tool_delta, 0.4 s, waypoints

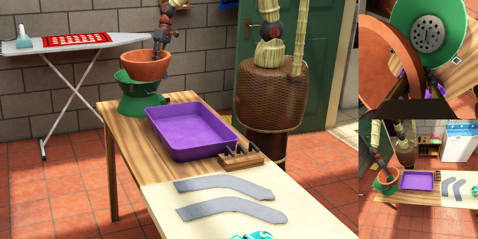R -108 669 2133, -19 92 -34, 52 39 76, 23. Base. Camera 926, 0 42 91, 100 -1 0

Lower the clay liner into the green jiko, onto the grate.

R575572462506507517477 B500500500
